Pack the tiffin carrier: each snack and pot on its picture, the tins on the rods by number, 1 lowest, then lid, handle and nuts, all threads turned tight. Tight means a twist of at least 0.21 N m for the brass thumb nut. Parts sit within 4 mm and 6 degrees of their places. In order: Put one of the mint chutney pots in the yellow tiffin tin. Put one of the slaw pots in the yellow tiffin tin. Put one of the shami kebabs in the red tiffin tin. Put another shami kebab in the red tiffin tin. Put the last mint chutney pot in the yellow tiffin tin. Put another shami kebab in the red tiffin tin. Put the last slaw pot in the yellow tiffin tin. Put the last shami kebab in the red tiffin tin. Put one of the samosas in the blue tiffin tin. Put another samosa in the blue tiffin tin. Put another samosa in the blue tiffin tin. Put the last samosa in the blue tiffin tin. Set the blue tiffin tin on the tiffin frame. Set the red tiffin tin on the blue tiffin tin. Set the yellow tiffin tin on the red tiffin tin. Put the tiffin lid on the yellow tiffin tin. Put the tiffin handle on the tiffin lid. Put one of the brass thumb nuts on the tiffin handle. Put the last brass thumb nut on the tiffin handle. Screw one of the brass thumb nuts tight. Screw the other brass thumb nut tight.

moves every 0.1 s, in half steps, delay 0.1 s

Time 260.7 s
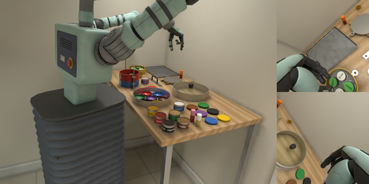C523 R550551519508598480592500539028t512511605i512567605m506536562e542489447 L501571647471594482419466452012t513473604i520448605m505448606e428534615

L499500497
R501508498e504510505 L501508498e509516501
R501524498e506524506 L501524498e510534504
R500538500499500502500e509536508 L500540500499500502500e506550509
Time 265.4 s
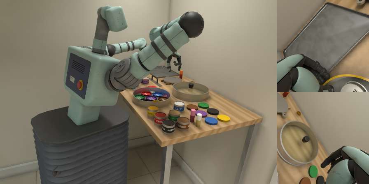C523 R550579519508598480592500539028t512511605i512567605m506536562e547517449 L515620661468594486415466461011t513473604i520449605m505449606e448577618

Lt500496500i500505500m500506500
Lt500496500i500505500m500506500
Lt500499500i500505500m500501499
Lt500493498i499502499m500503498
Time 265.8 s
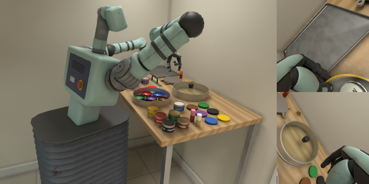C523 R550579519508598480592500539028t512511605i512567605m506536562e547517449 L515619661469594485414466462001t513469605i520455606m505455606e447577619

Lt501486494i498504497m500506496
Lt502481492i498506496m499508495
Lt502483493
Lt502483493m499509495
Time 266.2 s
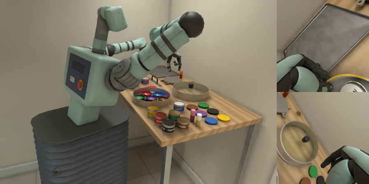C523 R550579519508598480592500539028t512511605i512567605m506536562e547517449 L515619661469594485414466462000t513467604i519456605m505455605e447577619

Lt503483493m500509496
hold
hold
hold
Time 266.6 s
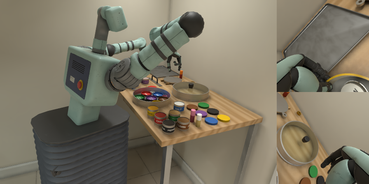C523 R550579519508598480592500539028t512511605i512567605m506536562e547517449 L515619661469594485414466462000t514467604i520456604m506456605e447577619

Lt501483493m499507496
Lt500483493
hold
hold
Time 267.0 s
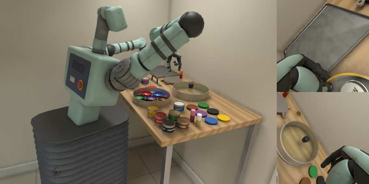C523 R550579519508598480592500539028t512511605i512567605m506536562e547517449 L515619661469594485414466462000t514467604i520456604m506456605e447577619

hold
hold
L498486496503500502500
L498476496504502505500
L499466494505504508500
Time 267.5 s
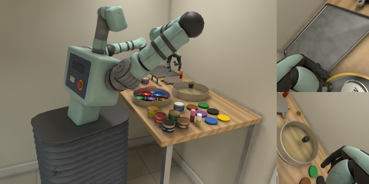C523 R550579519508598480592500539028t512511605i512567605m506536562e547517449 L515619661468594486415466461000t513467604i520456604m506455605e447576619

L501458491506504509500
L497448482
L493442470
L491436454
